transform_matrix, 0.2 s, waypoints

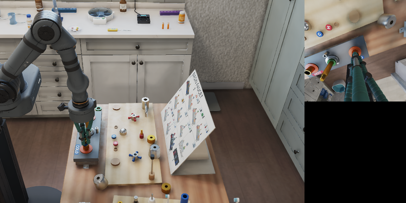R 367 -127 101, 1 0 -100, 37 -93 0, 9. Base. Camera 532 -1168 1093, 9 79 -60, 100 -8 4
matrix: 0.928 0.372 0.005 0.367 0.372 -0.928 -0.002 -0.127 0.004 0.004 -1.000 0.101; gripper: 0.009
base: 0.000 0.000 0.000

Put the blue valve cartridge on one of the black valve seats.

matrix: 0.929 0.371 -0.002 0.366 0.371 -0.929 0.002 -0.126 -0.001 -0.002 -1.000 0.100; gripper: 0.020
